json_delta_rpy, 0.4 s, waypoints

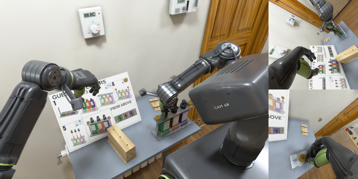R 404 -107 1051, 0 1 -100, 69 -73 -1, 27, tips 15 26 124, 24 67 125, 6 69 125, -10 40 66, -21 39 60. L 443 224 1267, 43 1 -90, -30 94 -14, 31, tips 15 -24 124, 24 -70 125, 6 -70 125, -10 -40 66, -21 -39 60. Base. Camera -63 295 1625, 73 -37 -58, -48 -87 -4

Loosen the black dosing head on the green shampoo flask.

{"right": {"position": {"x": -1.3, "y": -0.2, "z": -4.3}, "rotation": {"roll": -0.4, "pitch": 0.4, "yaw": -8.3}, "grip": 0.09, "thumb": {"thumb_x": 2.6, "thumb_y": 23.1, "thumb_z": -7.1}, "index": {"index_x": -1.5, "index_y": -11.1, "index_z": -2.9}, "middle": {"middle_x": 0.2, "middle_y": -12.8, "middle_z": -4.7}, "ring": {"ring_x": 0.0, "ring_y": 0.0, "ring_z": -5.2}, "little": {"little_x": 0.0, "little_y": 0.0, "little_z": -3.0}}, "left": {"position": {"x": -0.7, "y": -1.1, "z": 1.0}, "rotation": {"roll": 0.0, "pitch": -0.1, "yaw": 0.0}, "grip": 0.33, "thumb": {"thumb_x": -0.2, "thumb_y": 0.2, "thumb_z": 0.0}, "index": {"index_x": -0.7, "index_y": 0.3, "index_z": 0.2}, "middle": {"middle_x": 0.0, "middle_y": 0.2, "middle_z": -0.1}, "ring": {"ring_x": 0.0, "ring_y": 0.1, "ring_z": 0.0}, "little": {"little_x": 0.0, "little_y": -0.8, "little_z": -0.7}}, "base": {"forward": -0.1, "left": 0.0, "turn_left": 0.0}}
